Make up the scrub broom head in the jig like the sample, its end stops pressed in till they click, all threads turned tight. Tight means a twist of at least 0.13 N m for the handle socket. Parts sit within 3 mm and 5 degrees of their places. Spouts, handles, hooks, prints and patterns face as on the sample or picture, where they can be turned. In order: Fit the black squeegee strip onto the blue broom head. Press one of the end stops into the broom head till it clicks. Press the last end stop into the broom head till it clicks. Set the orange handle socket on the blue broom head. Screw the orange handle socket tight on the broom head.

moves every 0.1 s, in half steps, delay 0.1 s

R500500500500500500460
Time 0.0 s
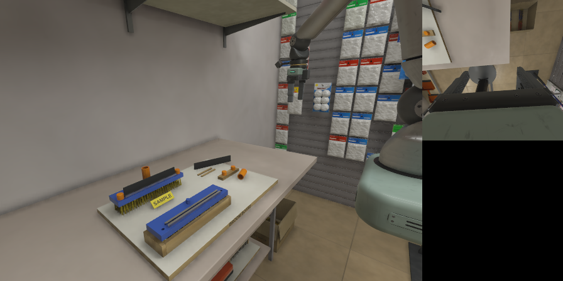C516 R594523473500600500566500575110e620426395

R476516495500490500460
R440538491500476500460
R415554487500466500460
R412556487500464500460
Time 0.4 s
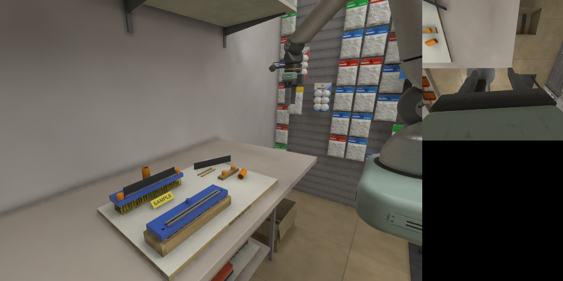C516 R583530471500600500554500584038e614428398

R412556487500464500486
R412556487500464500500
R412556487501464502500
R412556487501464502500
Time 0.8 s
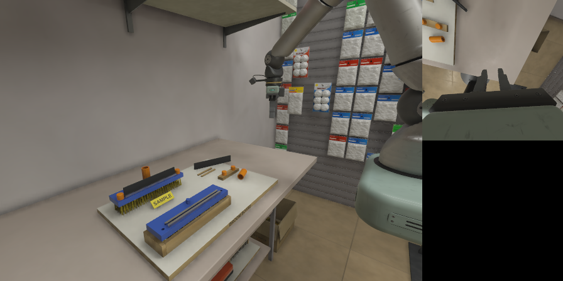C516 R563543468500600500528500596024e603433404

R412554487500464500500
R412556487500464500500
R412556487501464502500
R413556486501466502500
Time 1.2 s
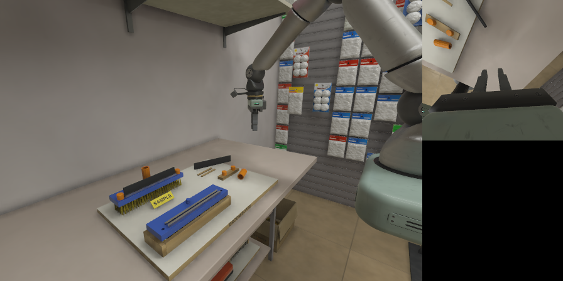C516 R544555465500600500501500600024e591442410

R413554486500466500500
R411556485498464501500
R412556487498464501500
R413556489501464502500
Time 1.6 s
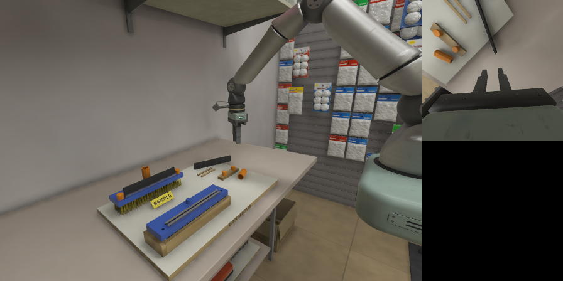C516 R525567462500600499474501597024e578453416

R423548488501468502500
R440538491501476502500
R461526495501484502500
R476514495500490500500
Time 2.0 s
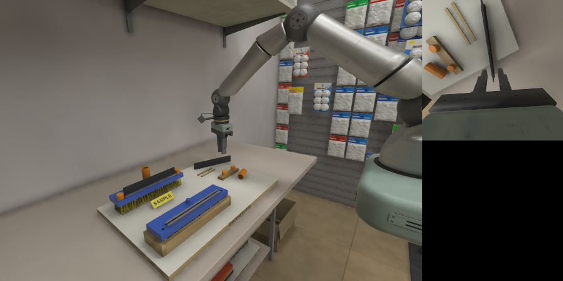C516 R511576460500600500456500590024e570463418

R489504499
R497502500
hold
hold
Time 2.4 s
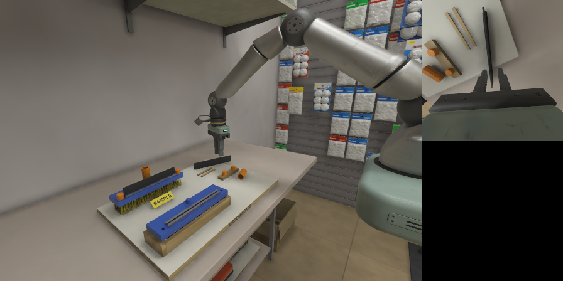C516 R510577460500600500454500589024e569464418

hold
R510480500
R517468499
R516498498
R509540498
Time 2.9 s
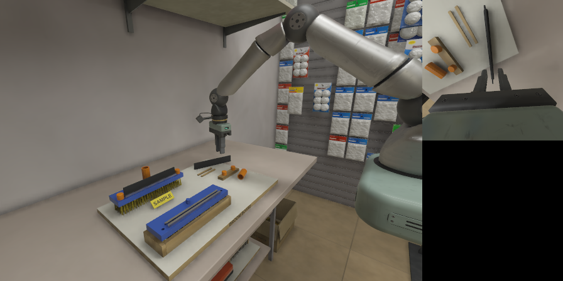C516 R512573460500600500455500589024e571461418

R504550499
R503536500
R500522500
R498514501
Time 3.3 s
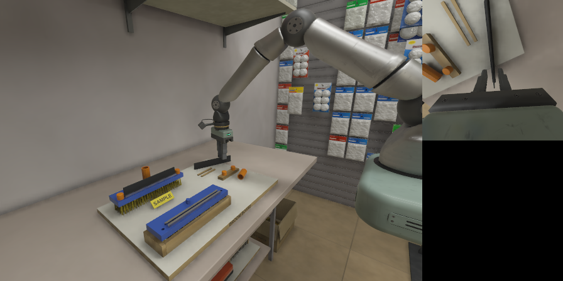C516 R513582459500600500454500589024e569465420

R498506501
R500502500
R500500500500500500476
R500500500e497498492
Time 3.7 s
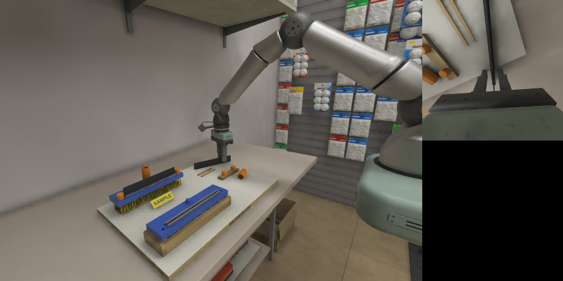C516 R513583459500600500454500589024e569466420

hold
hold
hold
hold
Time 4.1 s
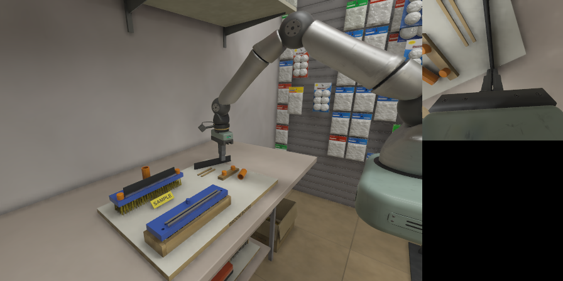C516 R513583459500600500454500589002e568466419

R500464500
R500432500
R500434500
R500458500
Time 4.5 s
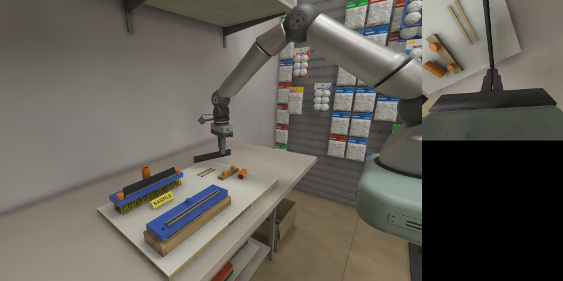C516 R513573459500600500454500589002e572460417

R500478500
R500490500
hold
hold
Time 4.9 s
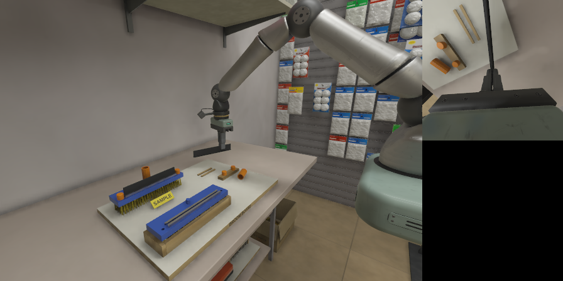C516 R513570460500600500454500589002e572459416

hold
R493468478
R483438452500496500500
R472446428501494502500
R467476414500492500500
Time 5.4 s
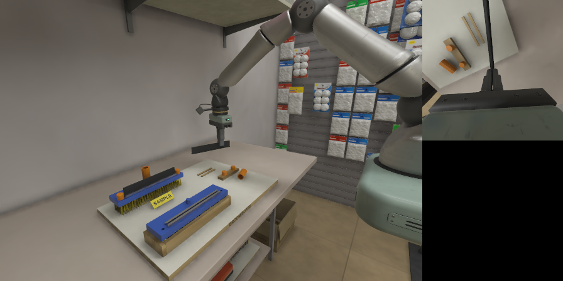C516 R510561453500600500453500588002e574453410

R464494404500492500500
R466498403500492500500
R464502404500492500500
R464500404499492498500
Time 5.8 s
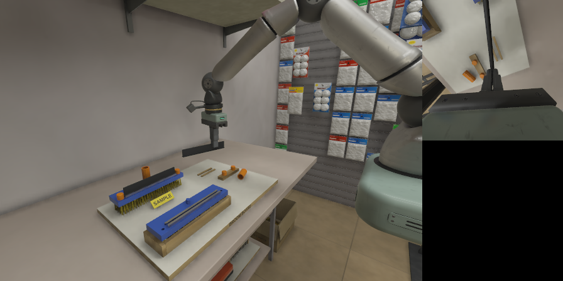C516 R503560432500600500448500585002e572451400

R464500404499492498500
R464500404498490501500
R464502404498490501500
R464502404500492500500e481508452
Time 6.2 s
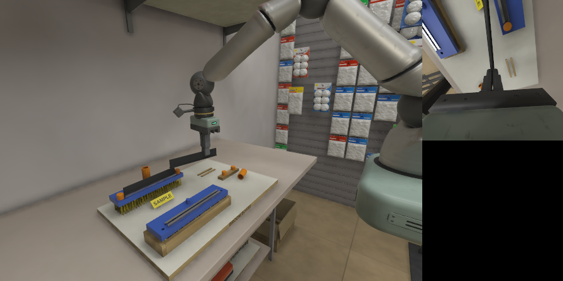C516 R496560413500600500443500582002e569452394

R464502404500492500500
R466500403500492500500
R465500406500492500500
R464502404498492501500
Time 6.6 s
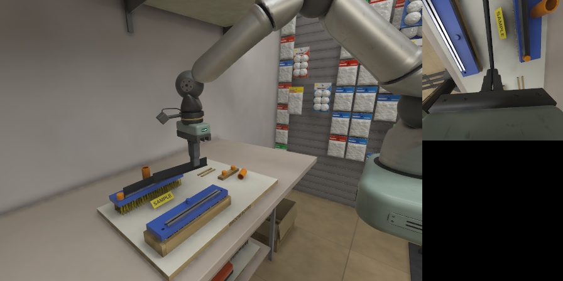C516 R487560389500600500437500578002e563455382

R464502404498492501500
R464500404500492500500
R464500404501490502500
R464502404501490502500
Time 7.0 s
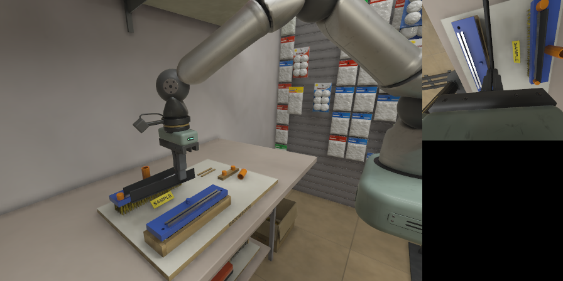C516 R479561368500600500432500573002e558460372

R466500403498492501500
R466504403498492501500
R465508406500492500500
R466516410500492500500
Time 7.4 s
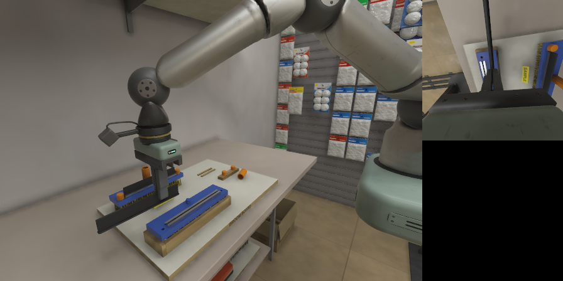C516 R471561347500600500427500569002e553470362

R473526432500494500500
R484532459
R493528480498498501500
R498518491
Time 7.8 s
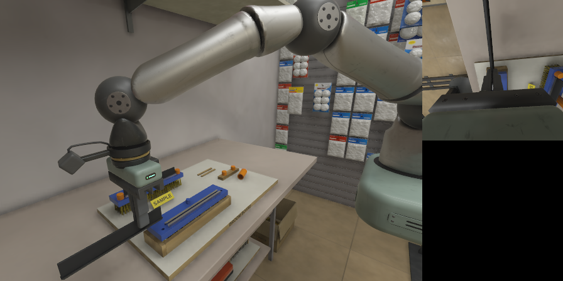C516 R467567334500600500425500566002e549479357

hold
R500502500
hold
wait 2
R506512508
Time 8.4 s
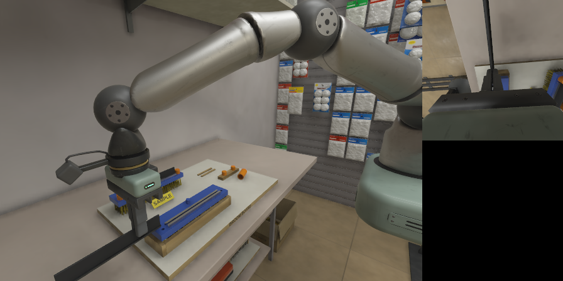C516 R466568333500600500425500566002e549479357

R514522515
R516516518
R517504519
R523500527
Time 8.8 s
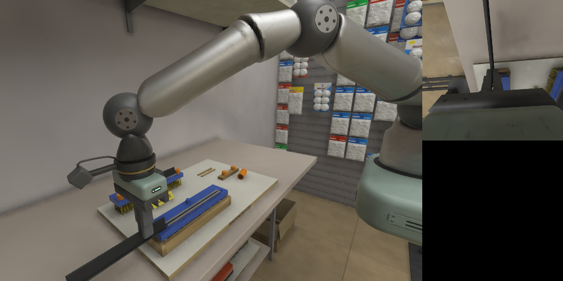C516 R469571336500600500425500566002e550476359

R531500537
R545500552e523454520
R556502563
R562502571
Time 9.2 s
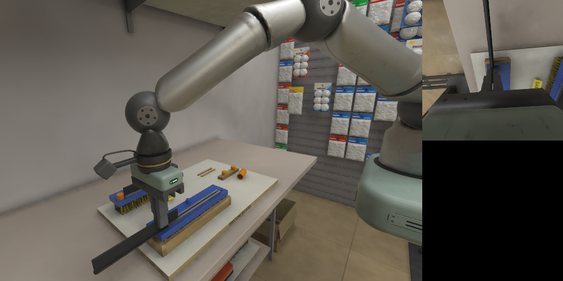C516 R477571346499600500425500566002e555466364

R562502571
R562502571
R560502568
R550502555
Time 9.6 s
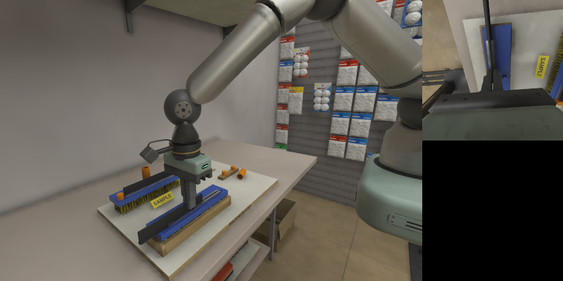C516 R489571360499600500425500566002e561458370

R537500542
R522500526
R511500514
hold
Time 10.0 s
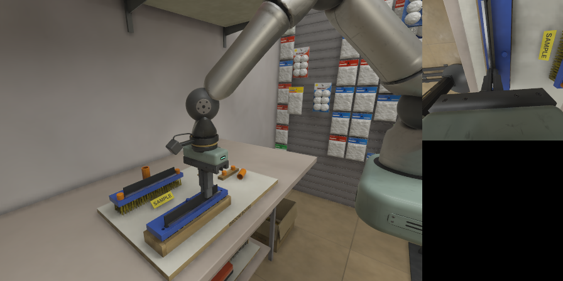C516 R498571369500600500425500566002e566452375

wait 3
R500500500
hold
hold
R500500500500500500522
hold
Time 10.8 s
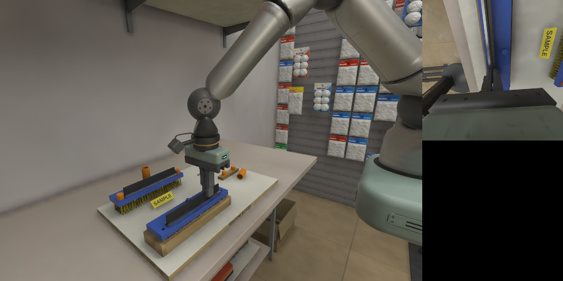C516 R498571370500600500425500566002e566452376

hold
hold
R500490500
R500470500
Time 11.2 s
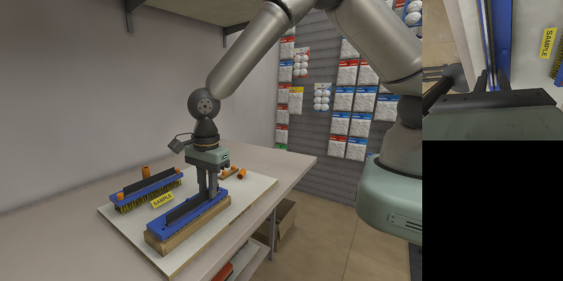C516 R498571370500600500425500566024e566452376

R504452515500500500506
R510444540
R517462568
R523494586
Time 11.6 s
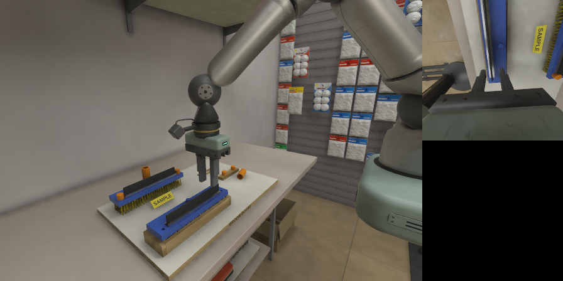C516 R499562374500600500425500566030e571447378

R525520595
R525528595
R526530596
R525532595
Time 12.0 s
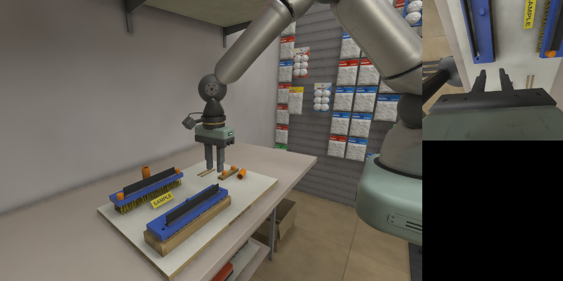C516 R505565396500600500425500566030e573447390

R525532595
R525534595
R520534583e492518539
R515534562
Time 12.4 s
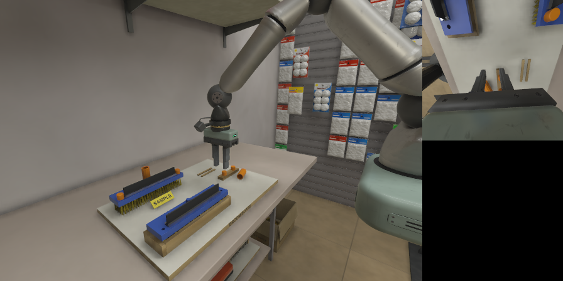C516 R511572417500600499425500566030e572451400

R511528537
R505518519
R501510504
hold
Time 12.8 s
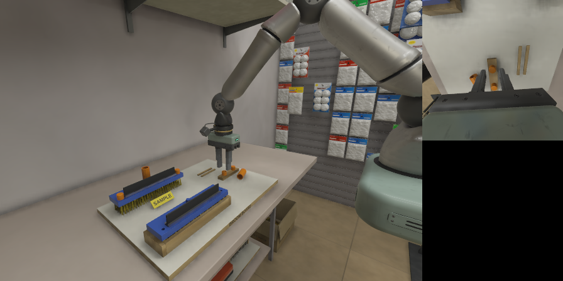C516 R512578424500600500425500566030e571453403

hold
hold
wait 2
R500514500
R499528498
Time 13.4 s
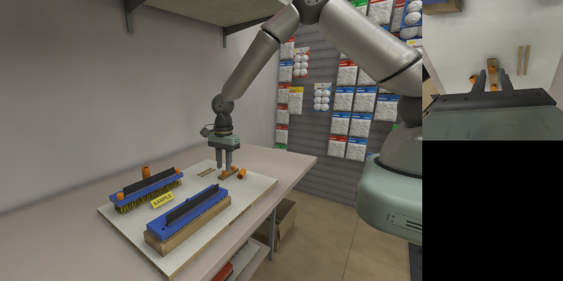C516 R512578424500600500425500566030e570454404

R499526498
R502516499
hold
R500502500
